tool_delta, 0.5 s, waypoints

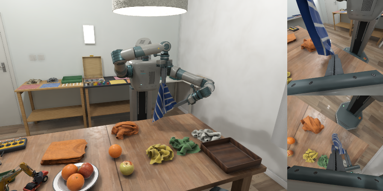R 154 322 1305, 0 100 0, 75 0 66, 2. L 261 527 1325, -75 56 36, 42 -2 91, 2. Base. Camera 712, 0 32 95, 100 0 0

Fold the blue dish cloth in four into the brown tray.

R500480504500500540498 L506503472514484491498 B500500500
